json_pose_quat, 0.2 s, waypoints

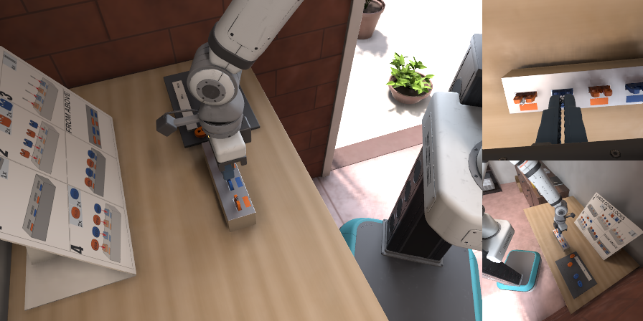R 129 -485 89, 0 0 -100, -84 -54 0, 4. Base. Camera 542 -318 664, -60 -20 -78, -26 97 -5
{"arm": {"position": [0.129, -0.485, 0.089], "rotation": [0.001, 0.876, -0.482, 0.003], "gripper": 0.004}, "base": [0.000, 0.000, 0.000]}

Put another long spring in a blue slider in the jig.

{"arm": {"position": [0.128, -0.484, 0.085], "gripper": 0.000}}
